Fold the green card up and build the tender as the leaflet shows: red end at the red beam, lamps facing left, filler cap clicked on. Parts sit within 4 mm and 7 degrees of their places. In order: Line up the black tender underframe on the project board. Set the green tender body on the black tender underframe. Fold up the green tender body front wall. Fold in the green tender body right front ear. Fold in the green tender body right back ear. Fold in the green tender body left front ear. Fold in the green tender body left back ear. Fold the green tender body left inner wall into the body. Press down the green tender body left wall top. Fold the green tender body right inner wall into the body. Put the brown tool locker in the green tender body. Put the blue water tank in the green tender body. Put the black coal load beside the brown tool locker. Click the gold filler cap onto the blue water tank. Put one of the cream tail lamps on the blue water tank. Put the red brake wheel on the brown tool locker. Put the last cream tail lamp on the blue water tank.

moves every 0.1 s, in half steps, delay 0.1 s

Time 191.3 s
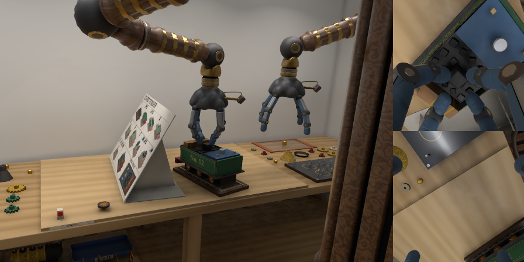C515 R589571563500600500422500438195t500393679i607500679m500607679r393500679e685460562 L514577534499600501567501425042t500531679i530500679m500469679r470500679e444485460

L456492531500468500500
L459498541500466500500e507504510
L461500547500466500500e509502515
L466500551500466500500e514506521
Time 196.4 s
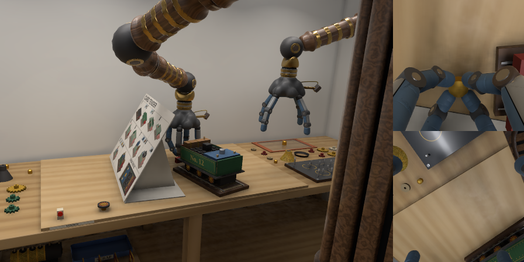C515 R589571563500600500422500438195t500393679i607500679m500607679r393500679e686460562 L495601569499600501597501475021t500520678i520500678m500480678r480500678e459499475

L527410458498524498500e469458486
L531416456498526498500e471460486
L533422452498524500500e473462484
L534432445498524500500e477468484
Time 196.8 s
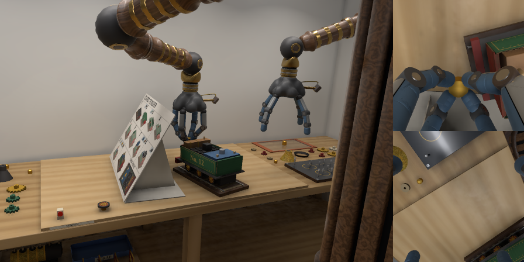C515 R589571563500600500422500438195t500393679i607500679m500607679r393500679e686460562 L501584561499600501591501460021t500520678i520500678m500480678r480500678e451489470

L540444441498524498500e481474485
L545460435498524498500e483482483
L549474426498524500500e487490485
L552486420498524500500e489496485
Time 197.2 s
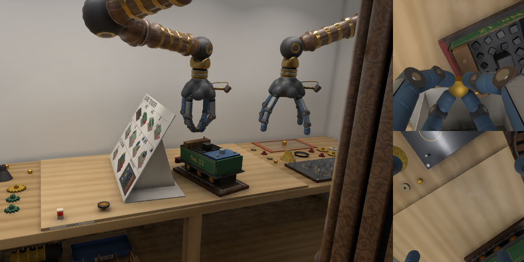C515 R589571563500600500422500438195t500393679i607500679m500607679r393500679e685460562 L510573548499600501583501444021t500520678i520500678m500480678r480500678e446484465

L556494418498526500500e491502485
L556500416498524500500e495506488
L556502418498522500500e497508492
L551506424498522498500e500506496
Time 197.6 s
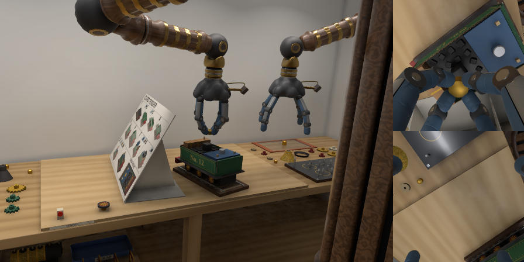C515 R589571563500600500422500438195t500393679i607500679m500607679r393500679e685460562 L523573528499600501569502428021t500520678i520500678m500480678r480500678e444485462

L544510437498518498500e502510498
L527522458500512500500e504514500
L513528479500506500500
L503518492
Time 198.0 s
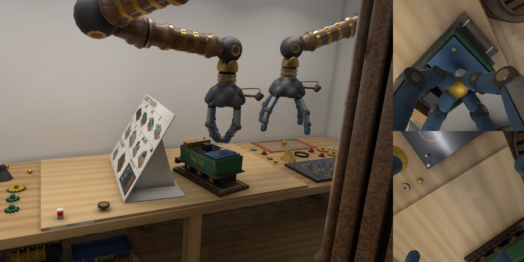C515 R589571563500600500422500438195t500393679i607500679m500607679r393500679e685460562 L530576518499600502562502422021t500520678i520500678m500480678r480500678e445487461

L502506498
hold
hold
L498504498
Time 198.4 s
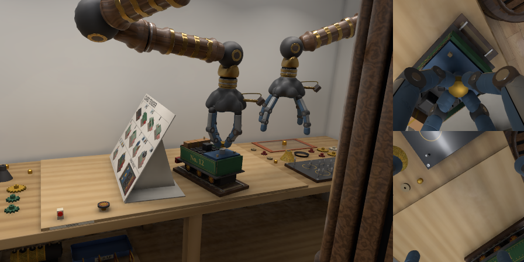C515 R589571563500600500422500438195t500393679i607500679m500607679r393500679e685460562 L530578518499600501562501421021t500520678i520500678m500480678r480500678e445488461

L498512498498500500500
L498516498
L500514498
L500512498i468501478
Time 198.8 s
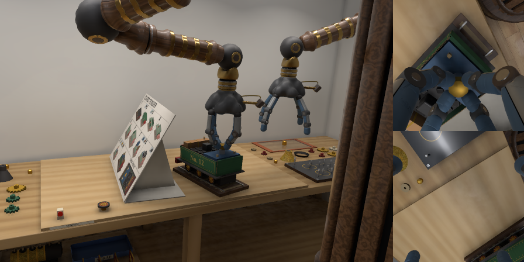C515 R589571563500600500422500438195t500393679i607500679m500607679r393500679e685460562 L530581518499600500562501421021t500520678i520500678m500480678r480500678e446490461

L500512498
hold
hold
hold
